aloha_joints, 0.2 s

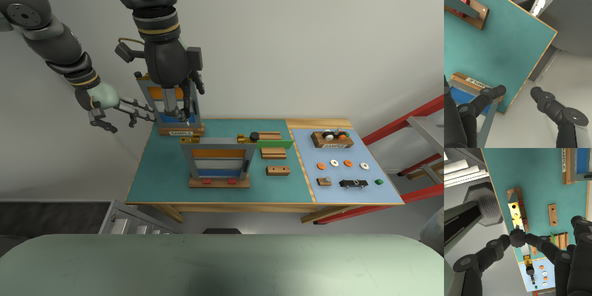R joints 153 -3 -111 96 -56 58 -155, 398 92 414, 3 -2 -100, 99 -16 3, 19, tips 0 -19 144, 23 81 144, 0 17 146, -23 81 144. L joints 146 52 -134 115 -79 30 78, 458 325 296, -1 -1 -100, -41 91 -1, 35, tips 0 28 145, 23 -101 131, 0 -25 146, -23 -102 129. Torso joints 714. Base. Head 0 55. Camera 126 3 647, 57 0 -82, 0 -100 0
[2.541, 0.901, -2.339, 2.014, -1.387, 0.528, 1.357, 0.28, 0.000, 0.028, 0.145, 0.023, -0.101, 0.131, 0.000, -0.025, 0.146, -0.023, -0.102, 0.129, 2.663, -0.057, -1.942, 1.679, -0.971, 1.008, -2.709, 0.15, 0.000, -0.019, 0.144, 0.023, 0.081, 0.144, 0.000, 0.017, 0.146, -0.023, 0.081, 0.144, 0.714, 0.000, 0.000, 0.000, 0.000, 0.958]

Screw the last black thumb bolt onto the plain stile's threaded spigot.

[2.534, 0.923, -2.359, 1.995, -1.393, 0.493, 1.411, 0.28, 0.000, 0.027, 0.145, 0.023, -0.104, 0.128, 0.000, -0.025, 0.146, -0.023, -0.102, 0.129, 2.601, -0.103, -1.937, 1.694, -0.907, 0.925, -2.743, 0.03, 0.000, -0.005, 0.139, 0.023, 0.081, 0.144, 0.000, -0.005, 0.137, -0.023, 0.081, 0.144, 0.714, 0.000, 0.000, 0.000, 0.000, 0.957]
